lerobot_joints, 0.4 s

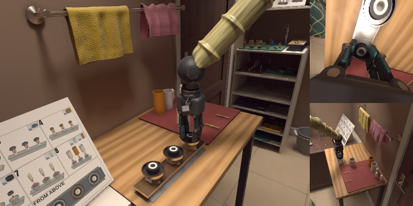R joints 148 -2 22 107 -14 -43 126, 681 -17 916, 0 0 -100, 99 -11 0, 37. Torso joints 500. Camera 444 556 1315, 50 -76 -41, -85 -53 -6
{"j1.pos": 148.5, "j2.pos": -2.1, "j3.pos": 22.0, "j4.pos": 107.4, "j5.pos": -14.0, "j6.pos": -43.2, "j7.pos": 126.3, "grip.pos": 33, "t1.pos": 500.4}

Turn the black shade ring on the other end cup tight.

{"j1.pos": 146.2, "j2.pos": 3.1, "j3.pos": 26.7, "j4.pos": 107.1, "j5.pos": -23.9, "j6.pos": -45.7, "j7.pos": 109.5, "grip.pos": 42, "t1.pos": 499.7}
